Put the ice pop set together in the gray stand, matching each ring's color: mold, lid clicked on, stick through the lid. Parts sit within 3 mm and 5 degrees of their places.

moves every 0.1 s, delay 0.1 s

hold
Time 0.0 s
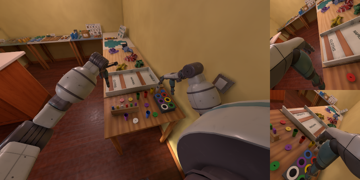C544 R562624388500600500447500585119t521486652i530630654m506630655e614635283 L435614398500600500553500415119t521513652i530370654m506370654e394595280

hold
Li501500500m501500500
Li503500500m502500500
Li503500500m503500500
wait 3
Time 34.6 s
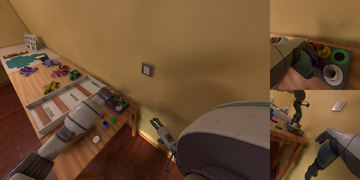C544 R536666316479582553470443576119t521486652i530630654m506630654e596610165 L446663380501600499525499403038t522472653i534414654m509413654e393619256

hold
L500498500
L500490500
L500480499t500502500i500498500m500498500
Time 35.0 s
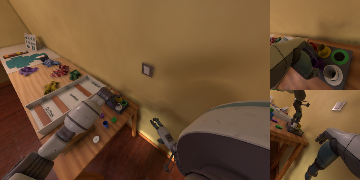C544 R536666316479582553470443576119t521486652i530630654m506630654e596609165 L446662380501600499525499403041t522473653i534412654m509412654e393619256

L499471493t500504500i500495500m500495500
L498468484500501500500t500504500
L496479469500503500500e480496482
L494492455500504500500e475501469
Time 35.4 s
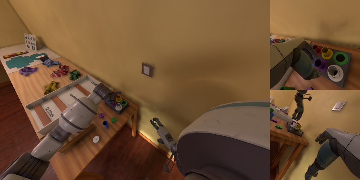C544 R536666316479582553470443576119t521486652i530630654m506630654e596610165 L446650376501600500524500403049t521476653i534407654m509407654e390617256

L492502447499504500500e475505460
L493505446499504500500e477505457
L494506448500504500500e478503456
L494507449499504500500e480501456
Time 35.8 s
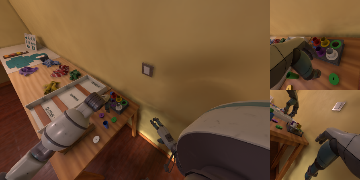C544 R536666316479582553470443576119t521486652i530630654m506630654e597609165 L443650354500600500518500402050t521477653i534407654m509407654e380618240

L494507452499503500500e482500459
L494505458499503500500e484498463
L496507467e488498471
L497504479500502500500
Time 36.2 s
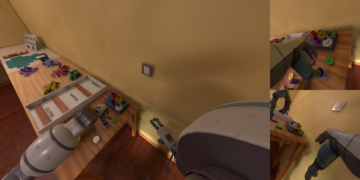C544 R536666316479582553470443576119t521486652i530630654m506630654e597609165 L441653334500600500513501401050t521477653i534407654m509407654e372618222

L499503490
hold
hold
hold
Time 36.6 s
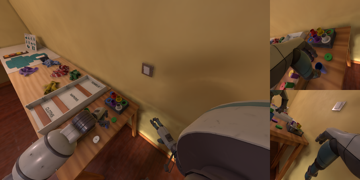C544 R536666316479582553470443576119t521486652i530630654m506630654e596610165 L440654330500600501512501401050t521477653i534407654m509407654e369618216

L500510500
L500519499t500498500i500501500m500501500
L500523499
L500519500t500494500i499502500m500502500
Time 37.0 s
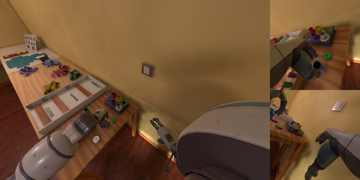C544 R536666316479582553470443576119t521486652i530630654m506630654e596609165 L440659330500600500512500401048t522476653i534407654m509407654e370619215

L501515500t500498500i500502500m500502500
L501511500t500496500i500504500m500504500
Lt500497500i500504500m500504500
L499501500i500504500m500504500
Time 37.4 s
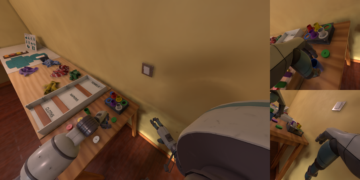C544 R536666316479582553470443576119t521486652i530630654m506630654e596610165 L440665330500600500512500401041t522472653i534411654m509410654e372621213

Lt500497500i500504500m500504500
L500500500t500497500i500504500m500504500
Lt500497500i500504500m500504500
Lt499497500i500504500m500504500
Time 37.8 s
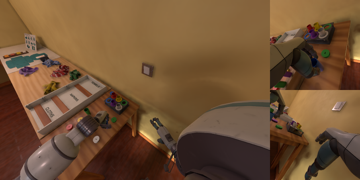C544 R536666316479582553470443576119t521486652i530630654m506630654e596610165 L440665330500600500512501401032t522468653i534416654m509415654e372621213

Lt499501500i500504500m500499500
Li500504500m500499500
Lt500499500i500499500m500501500
Lt501492499i500501500m500504500
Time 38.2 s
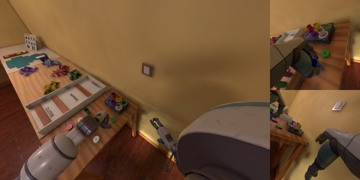C544 R536666316479582553470443576119t521486652i530630654m506630654e596610165 L440665330500600500512501401032t521470653i534420655m509416654e372621213

L500499501t501491498m500504499
L500491503i499503499
L499483507500499500500t501493498i499504498m500504498
L497479519t501492498i499505498m499505498e499493522
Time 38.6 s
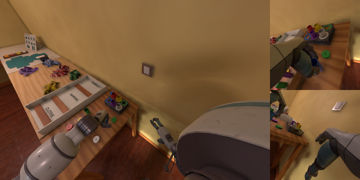C544 R536666316479582553470443576119t521486652i530630654m506630654e596609165 L440662331500600501512501401028t522467653i534419655m509417654e372621214

L496480531499498500500t501491498e502492532
L495480542499497500500e506493538
L495480546500497500500t501490498e509493540
L495481547500497500500e510492540
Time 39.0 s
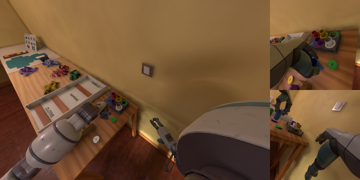C544 R536666316479582553470443576119t521486652i530630654m506630654e596610165 L438653346500600500515500401028t522467653i533419654m508418654e373618226

L495481546500497500500t501489498i499505499m500505499e511491539
L495480546501497500500t501487497i499506499m500506498e512490538
L495481547501497500500e512489537
L495485548501497501500e514488537
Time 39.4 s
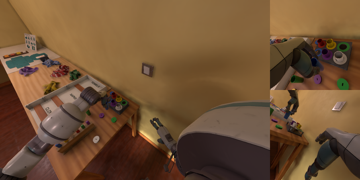C544 R536666316479582553470443576119t521486652i530630654m506630654e596609165 L436645365500600499520499402027t522466653i533419654m509418654e378614243

L495492547501497501500i499507498e516489535
L495504542501497500500
L496514536501498500500
L496517525
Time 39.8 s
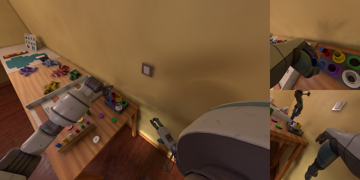C544 R536666316479582553470443576119t521486652i530630654m506630654e596609165 L434644384501600499524499403027t521466653i533419654m509418654e384610258

L497513516501499501500
L499508507
hold
L500500499501500500500
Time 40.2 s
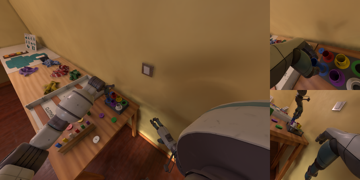C544 R536666316479582553470443576119t521486652i530630654m506630654e596609165 L433648391500600499525499403027t521466653i533419654m509418654e389610263

hold
hold
hold
L500507499501500500500
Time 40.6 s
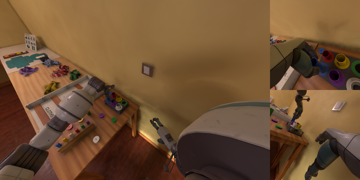C544 R536666316479582553470443576119t521486652i530630654m506630654e596609165 L433648391500600500525500403027t521466653i533419654m509418654e389610262

L500515499502500499500
L500522499t500487497
L500523499
L501522500e503505497
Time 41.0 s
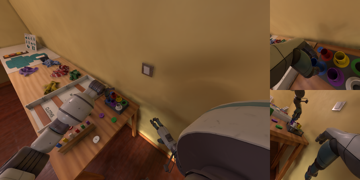C544 R536666316479582553470443576119t521486652i530630654m506630654e597609165 L433655390501600501525501403027t521466653i533419654m509418654e389613260

L500518500t501491498i500505499m500505499
L500512500t500497500i500502500m500502500
L500508499t500501500i500499500m500499500
L500503500
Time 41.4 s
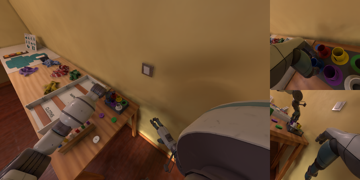C544 R536666316479582553470443576119t521486652i530630654m506630654e596610165 L433662390501600502525501403028t520467653i534419654m509417654e391615259

L500503500i500499500m500499500
Lt500501500i500499500m500499500
Lt500503500i500496500m500497500
Lt501505500i500495500m500496500
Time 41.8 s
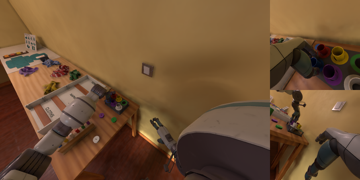C544 R536666316479582553470443576119t521486652i530630654m506630654e596609165 L433663390501600502525501403031t520468653i534417654m509416654e391616259

Lt501503500
Lt501502500i500497500m500498500
hold
L500498500
L500490500m500499500
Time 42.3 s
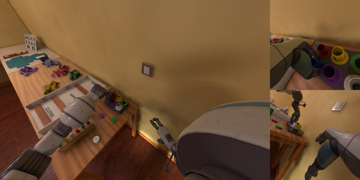C544 R536666316479582553470443576119t521486652i530630654m506630654e596609165 L433663390501600502525501403040t521472653i534412654m509412654e391616259

L499479499t500502500i500498500m500498500
L495468496500501500500t500505500i500495500m500495500
L488465492499502500500
L474477482499504500500e473487484
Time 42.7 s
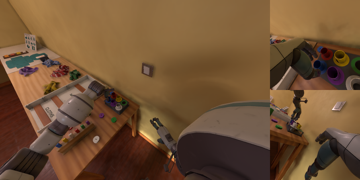C544 R536666316479582553470443576119t521486652i530630654m506630654e596610165 L431652389501600502524502403046t521475653i534408654m509409654e389613259

L462493473499507500500e466490469
L454503467499508500500e465493460
L454504467499508500500e467492459
L455505467499508500500e469491458
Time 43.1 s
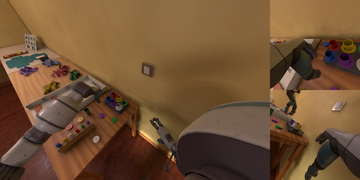C544 R536666316479582553470443576119t521486652i530630654m506630654e597610165 L416649378500600501514501401050t521477653i534407654m509407654e376609248

L456505468499508499500e472490459
L459505471499507499500e476489462
L464506474500506500500e480490468
L473508481500505500500
